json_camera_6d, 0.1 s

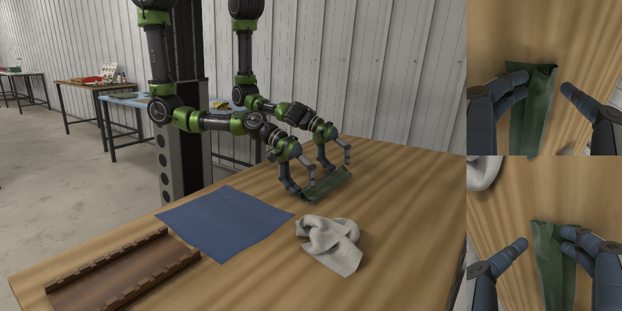R 206 90 865, 39 92 -6, -61 30 73, 41, tips 0 -29 145, 12 28 147, -12 28 147. L 369 29 1027, 42 91 -3, 65 -32 -69, 40, tips 0 30 145, 12 -28 146, -12 -28 146. Base. Camera 1279, -1 -94 -34
{"right": {"position": [0.206, 0.090, 0.865], "rotation": [-0.688, 0.250, -0.682, -0.613, 0.305, 0.729], "gripper": 0.041, "thumb": [0.000, -0.029, 0.145], "index": [0.012, 0.028, 0.147], "middle": [-0.012, 0.028, 0.147]}, "left": {"position": [0.369, 0.029, 1.027], "rotation": [0.635, -0.267, 0.725, 0.650, -0.322, -0.688], "gripper": 0.040, "thumb": [0.000, 0.030, 0.145], "index": [0.012, -0.028, 0.146], "middle": [-0.012, -0.028, 0.146]}, "base": [0.000, 0.000, 0.000]}

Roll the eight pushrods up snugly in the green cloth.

{"right": {"position": [0.205, 0.082, 0.862], "rotation": [-0.687, 0.250, -0.682, -0.633, 0.255, 0.731], "gripper": 0.041, "thumb": [0.000, -0.029, 0.145], "index": [0.012, 0.028, 0.146], "middle": [-0.012, 0.029, 0.146]}, "left": {"position": [0.369, 0.022, 1.025], "rotation": [0.628, -0.265, 0.731, 0.678, -0.274, -0.682], "gripper": 0.040, "thumb": [0.000, 0.030, 0.145], "index": [0.012, -0.028, 0.146], "middle": [-0.012, -0.029, 0.146]}, "base": [0.000, 0.000, 0.000]}
